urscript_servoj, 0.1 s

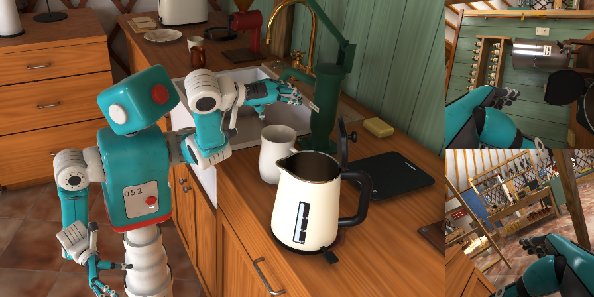R joints 5 7 6 145 30 -64 75, 351 -99 25, 52 83 -19, 84 -54 -4, 63, tips 10 -8 81, 14 69 82, 3 70 83, -8 70 80, -19 69 68. L joints 121 -2 -15 47 -72 -113 -9, 338 245 348, -24 69 -68, -46 -70 -54, 63, tips 10 8 81, 14 -70 82, 3 -70 83, -8 -70 80, -18 -69 68. Torso joints 293. Camera 948 -125 721, -77 32 -55, 38 93 0
servoj([0.0790, 0.1277, 0.0991, 2.5240, 0.5173, -1.1156, 1.3042]) # right
rq_move(0) # right
set_thumb([0.010, -0.008, 0.081]) # right
set_index([0.014, 0.069, 0.082]) # right
set_middle([0.003, 0.070, 0.083]) # right
set_ring([-0.008, 0.070, 0.080]) # right
set_little([-0.019, 0.069, 0.068]) # right
servoj([2.1099, -0.0435, -0.2625, 0.8260, -1.2578, -1.9677, -0.1523]) # left
rq_move(0) # left
set_thumb([0.010, 0.008, 0.081]) # left
set_index([0.014, -0.070, 0.082]) # left
set_middle([0.003, -0.070, 0.083]) # left
set_ring([-0.008, -0.070, 0.080]) # left
set_little([-0.018, -0.069, 0.068]) # left
set_torso([0.293])

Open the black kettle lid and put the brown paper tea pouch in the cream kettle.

halt
